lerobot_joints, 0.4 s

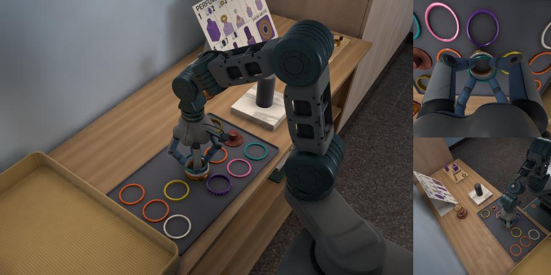R joints 30 -37 8 120 0 52 -37, 520 -44 70, 0 0 -100, 72 70 0, 48, tips 0 -32 157, 34 0 158, 0 35 157, -33 0 158. Torso joints 513. Base. Camera 56 508 843, 44 -57 -69, -81 -59 -2
{"j1.pos": 30.1, "j2.pos": -37.3, "j3.pos": 7.8, "j4.pos": 120.3, "j5.pos": 0.1, "j6.pos": 51.9, "j7.pos": -37.1, "grip.pos": 30, "thumb_x.pos": 0.0, "thumb_y.pos": -32.4, "thumb_z.pos": 157.5, "index_x.pos": 33.9, "index_y.pos": 0.0, "index_z.pos": 157.6, "middle_x.pos": 0.0, "middle_y.pos": 35.0, "middle_z.pos": 157.4, "ring_x.pos": -33.5, "ring_y.pos": 0.0, "ring_z.pos": 157.6, "t1.pos": 513.4, "forward.pos": 0.0, "left.pos": 0.0, "turn_left.pos": 0.0}

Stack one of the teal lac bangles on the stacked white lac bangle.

{"j1.pos": 30.2, "j2.pos": -37.3, "j3.pos": 8.7, "j4.pos": 121.0, "j5.pos": 0.2, "j6.pos": 50.5, "j7.pos": -37.3, "grip.pos": 21, "thumb_x.pos": 0.0, "thumb_y.pos": -20.4, "thumb_z.pos": 153.5, "index_x.pos": 15.9, "index_y.pos": 0.0, "index_z.pos": 150.6, "middle_x.pos": 0.0, "middle_y.pos": 18.0, "middle_z.pos": 151.4, "ring_x.pos": -15.4, "ring_y.pos": 0.0, "ring_z.pos": 150.6, "t1.pos": 513.5, "forward.pos": 0.1, "left.pos": 0.0, "turn_left.pos": 0.0}
